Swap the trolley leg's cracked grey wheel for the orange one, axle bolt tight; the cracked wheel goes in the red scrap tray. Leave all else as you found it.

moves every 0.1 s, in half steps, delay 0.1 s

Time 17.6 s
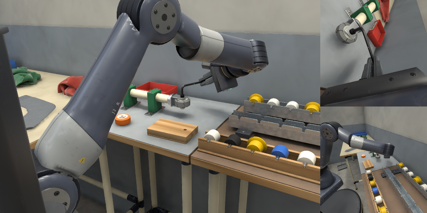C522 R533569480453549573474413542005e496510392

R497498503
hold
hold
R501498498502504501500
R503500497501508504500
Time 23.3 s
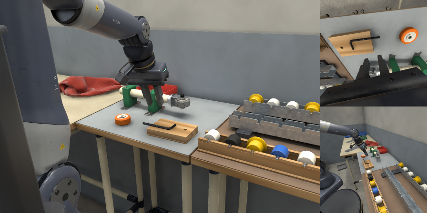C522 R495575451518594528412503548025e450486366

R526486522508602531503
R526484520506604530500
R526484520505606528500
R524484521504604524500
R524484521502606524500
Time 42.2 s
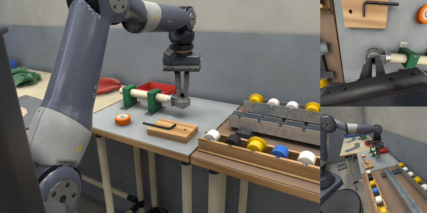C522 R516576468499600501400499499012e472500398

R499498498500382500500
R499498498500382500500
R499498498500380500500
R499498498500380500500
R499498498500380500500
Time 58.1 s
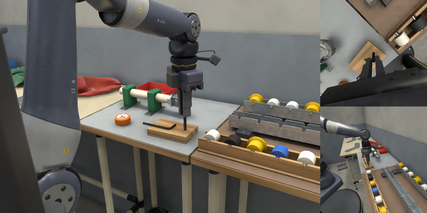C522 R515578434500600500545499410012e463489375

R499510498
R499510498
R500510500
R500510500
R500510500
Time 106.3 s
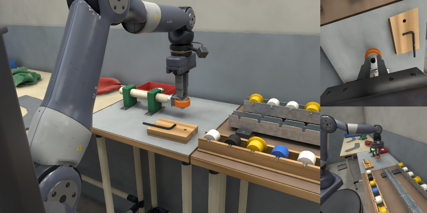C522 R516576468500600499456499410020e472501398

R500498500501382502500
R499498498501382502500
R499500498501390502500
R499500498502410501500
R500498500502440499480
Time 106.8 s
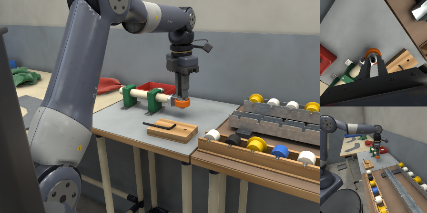C522 R516576468500600499556499417020e472501398

R500498500500472500500
hold
hold
R499498498
hold
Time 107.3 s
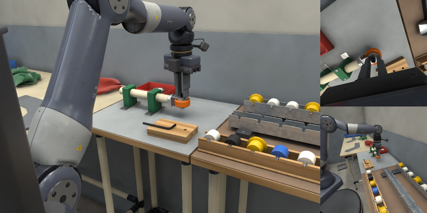C522 R516576468500600499571500430013e472501398

hold
hold
R499498498500516500500
R499498498500544500500
R499498498499574498500
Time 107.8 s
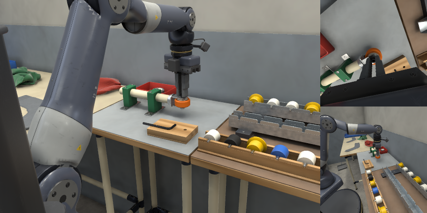C522 R516576468500600499564500424012e472501398

R501498498499600498500
R501498496499614498500
R501498496499618498500
R501498496499618498500
R501498496498618499500
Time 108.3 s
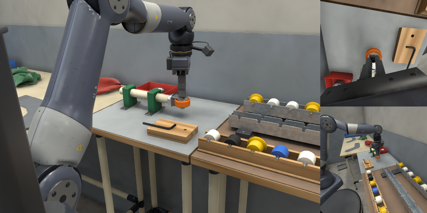C522 R516576468500600500474500404012e472500398

R501498496498620499500
R499498496498620499500
R499498496498620499500
R499498496498620499500
R499498496499618498500
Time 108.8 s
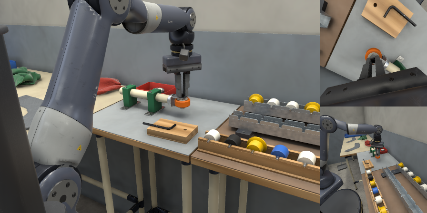C522 R516576468499600499402499481012e472501398

R499498496499618498500
R499498496499620498500
R499498496498620501500
R499498496500620500500
R499500496499618498500
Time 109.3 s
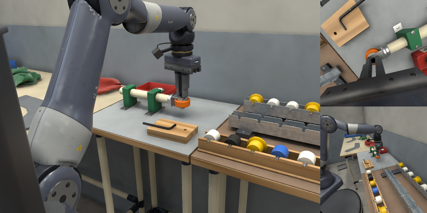C522 R516576468499600500448500585012e472501398

R499498496498620499500
R499498496498620499500
R499498496499620498500
R499498496499618498500
R499498496499618498500
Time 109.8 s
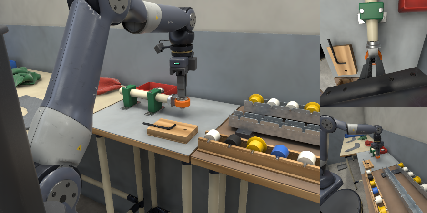C522 R516576468500600500553500585012e472500398

R499498496499620498500
R499500496499620498500
R499500496498618501500
R499500496498608501500
R499500496499590498500
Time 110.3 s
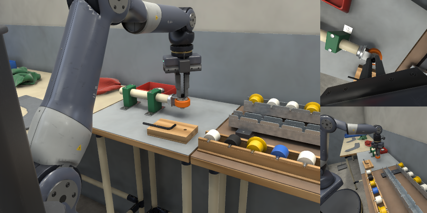C522 R516576468500600500600501494012e472500398

R499500496499560498500
R499500496498528501500
hold
hold
R499498496500498500510
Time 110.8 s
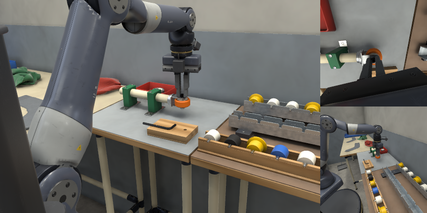C522 R516576468500600500594500466012e472500398

R499498496500498500508
hold
R500500500
R500500500500496500500
R500500500500470500500
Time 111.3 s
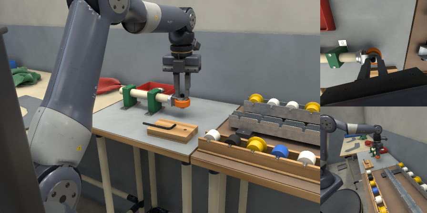C522 R516576468500600500594500467020e472500398

R500498500500440500500
R498498501500412500500
R498498499501392502500
R499500498501382502500
R501500498501382502500
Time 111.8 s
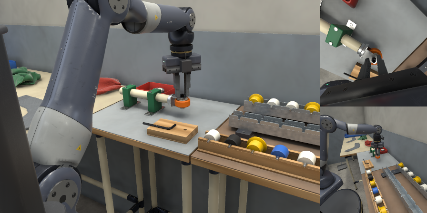C522 R516576468500600500588500548020e472500398

R499500498501382502500
R499498498501382502500
R500498500501380502500
R500498500501382502500
R498500499501380502500
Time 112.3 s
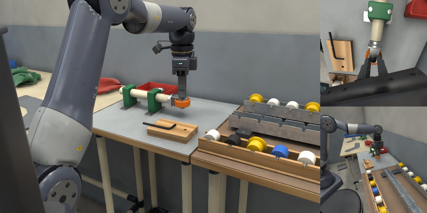C522 R516576468499600499497500600020e472501398

R498500499501380502500
R499498498501380502500
R499498498501380502500
R499498498501382502500
R499500498501382502500
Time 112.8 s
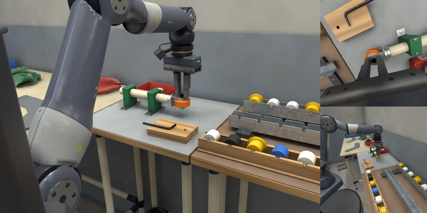C522 R516576468499600499409500542020e472501398

R499500498501380502500
R499500498501382502500
R500498500502380501500
R500498500502380501500
R499498498500380500500
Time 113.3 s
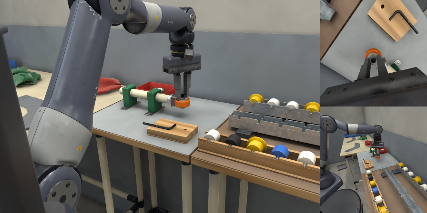C522 R516576468499600499422499437020e472501398

R499500498500382500500
R499500498501382502500
R501498498501380502500
R500498500501380502500
R500498500502386501500
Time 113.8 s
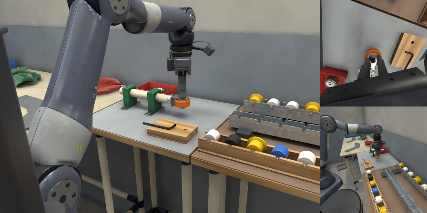C522 R516576468500600499510499401020e472501398

R500500500502400501500
R499498498500422500480
R499498498500456500500
hold
R501498498500498500500
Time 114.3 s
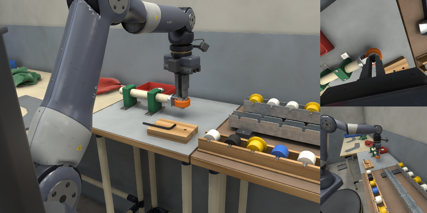C522 R516576468500600500571500430013e472500398

R499498498500504500500
R499500498500530500500
R499500498499560498500
R501500498499590498500
R501500498499610498500
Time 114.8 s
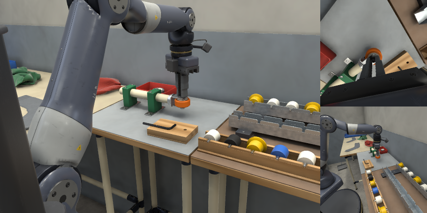C522 R516576468500600500547499412012e472500398

R501500498499616498500
R501500498499620498500
R501500498498620499500
R501500496498618499500
R501500496499618498500
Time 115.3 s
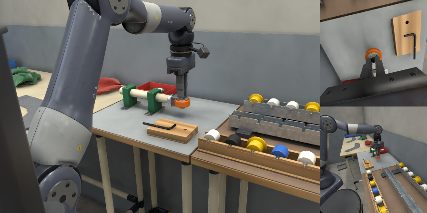C522 R516576468500600499435499424012e472501398

R501500496499618498500
R501500496498620499500
R499500496498620499500
R499500496498618499500
R499500496499618498500
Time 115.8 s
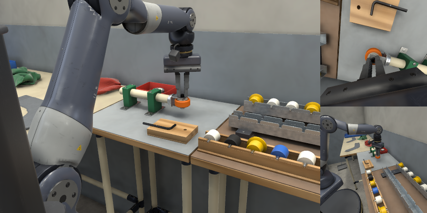C522 R516576468500600499401500514012e472501399

R499500496499618498500
R499500496498618501500
R499500496498620501500
R499500496499618498500
R497498497499618498500
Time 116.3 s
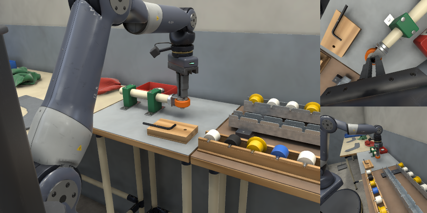C522 R516577468499600500478500598012e472501398

R497498497498618499500
R497498497498618501500
R498498499499620498500
R498498499499620498500
R498500499499620498500
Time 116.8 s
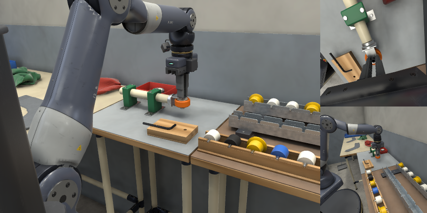C522 R516577468500600500577500563012e472501398

R499500498500620500500
R499500498499616498500
R499500498499598498500
R499500498499576498500
R499498498500544500500
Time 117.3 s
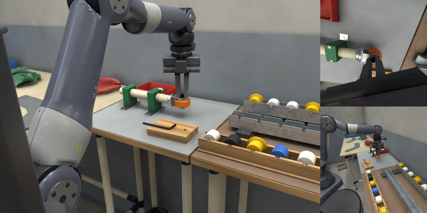C522 R516577468500600500598500479012e472501398

R499498498500516500500
hold
hold
R499498498500500500510
R499498498500500500508
hold
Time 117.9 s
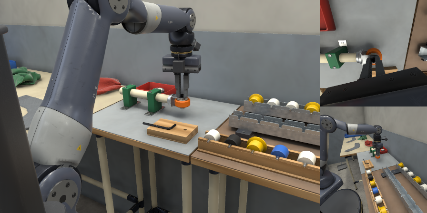C522 R516577468500600500594500467013e472500398

hold
R500500500500494500500
R500500500500472500500
R499500498500446500500
R499498498500422500500
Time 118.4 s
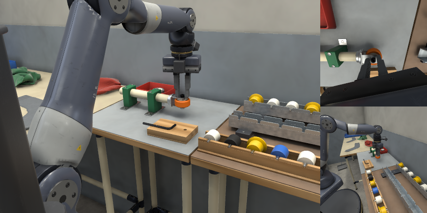C522 R516577468500600500598500481020e472501398

R500498500501404502500
R500498500501394502500
R499500498501392502500
R498500499501394502500
R499500498501394502500
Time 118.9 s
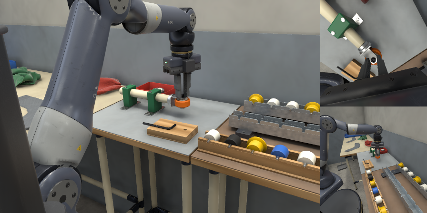C522 R516577468500600500581501558020e472501398

R499498498502394501500
R499498498502392501500
R500498500501392502500
R500500500500396500500
R499500498500410500500
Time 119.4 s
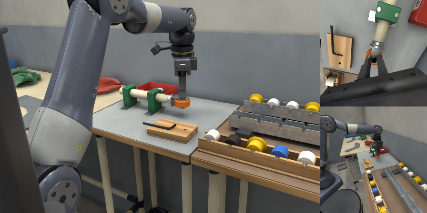C522 R516577468499600500495500600020e472501398

R498498499500430500480
R500498500501460502500
hold
hold
R499500498499506498500
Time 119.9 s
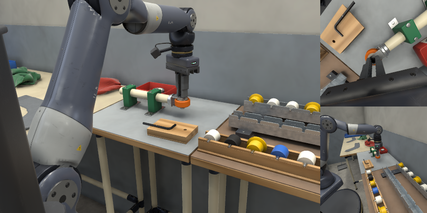C522 R516577468499600500445500584012e472501398

R499500498499528498500
R499500498500554500500
R499500498500580500500
R499500498499598498500
R501500498499604498500
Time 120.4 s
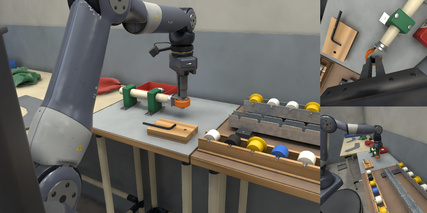C522 R516577468499600500480500598012e472501398

R501500498499608498500
R501500498498608499500
R501500498498608499500
R501500496499608498500
R501500496499608498500
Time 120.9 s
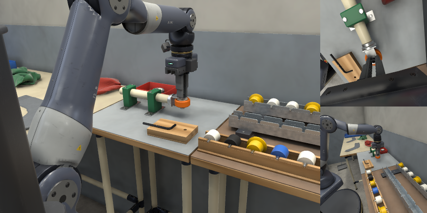C522 R516577468499600500577501563012e472501398

R499500496499606498500
R499500498499604498500
R499500498499592498500
R499500498500570500500
R500500500500540500500
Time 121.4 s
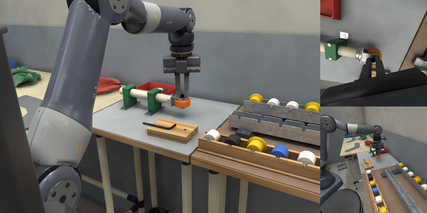C522 R516577468500600500598500478013e472500398

hold
hold
R500500500500500500500
R500500500500500500510
R500500500500500500508
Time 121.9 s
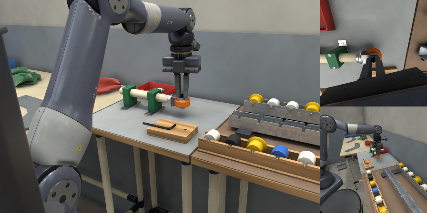C522 R516577468500600500594500467012e472501398

hold
R499498498
R499498498500496500500
R499498498500472500500
R500498500500442500500
